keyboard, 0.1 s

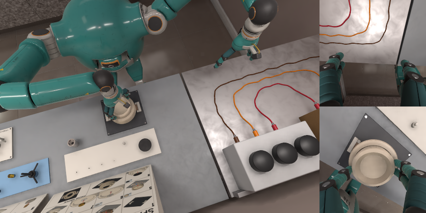R -198 760 298, 1 100 1, -55 1 -84, 91, tips 0 -54 146, 12 54 147, -12 54 147. L 284 633 442, 0 100 0, -96 0 -30, 126, tips 0 75 145, 12 -74 147, -12 -74 147. Base. Camera 840, -3 93 36, 100 3 0

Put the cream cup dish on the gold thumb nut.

R> x15 thumb 0 -8 1 index 0 6 0 middle 0 6 0
